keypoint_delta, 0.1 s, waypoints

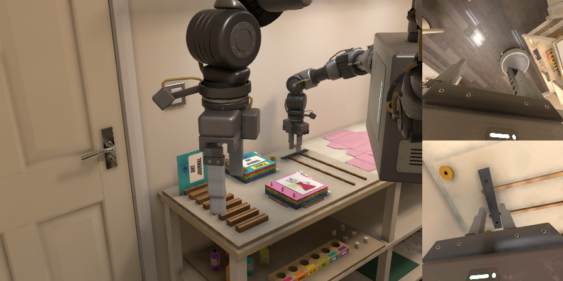R 336 684 1682, 0 100 0, 58 0 -81, 31. L 13 274 542, 0 100 0, 25 0 97, 110. Base. Camera 1521, -1 35 94, 100 4 0

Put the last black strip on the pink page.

R500501499499499501500500501 L501501500 B499500500
